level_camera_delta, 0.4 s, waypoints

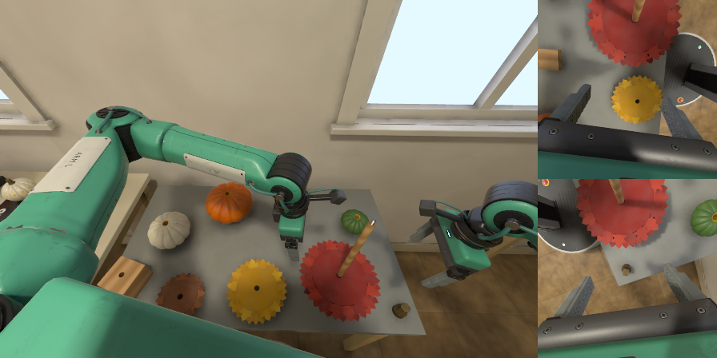R 353 486 211, -18 98 3, 22 1 98, 99. L 70 488 270, 16 99 -2, -20 1 -98, 99. Base. Camera 792, 0 72 69, 100 0 0

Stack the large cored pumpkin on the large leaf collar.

R502500500500500500500 L502500500 B495514489
